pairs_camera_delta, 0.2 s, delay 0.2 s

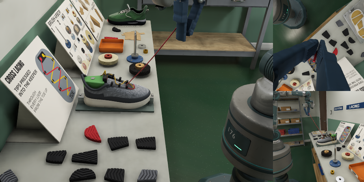R 127 -152 750, 2 89 46, -85 26 -46, 2. Base. Camera 1502, 2 -84 -54

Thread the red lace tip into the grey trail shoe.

position x=+11 y=-4 z=+2 rotation rx=+0.5 ry=-2.0 rz=-1.2 grip=-2
